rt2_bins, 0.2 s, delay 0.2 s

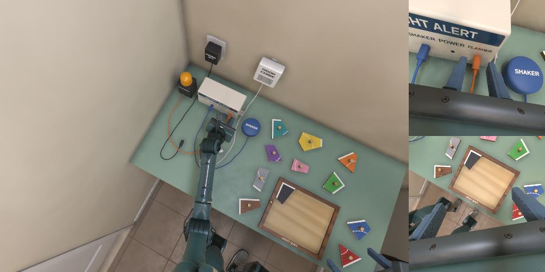R 348 -102 335, 28 33 -90, 75 -67 -1, 110. L 581 430 61, 80 10 -59, 12 -99 0, 33. Base. Camera 260 324 1044, 19 14 -97, 57 -82 -1

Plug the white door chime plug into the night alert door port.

0 128 128 128 128 128 128 0 116 125 130 128 128 103 153 128 128 128
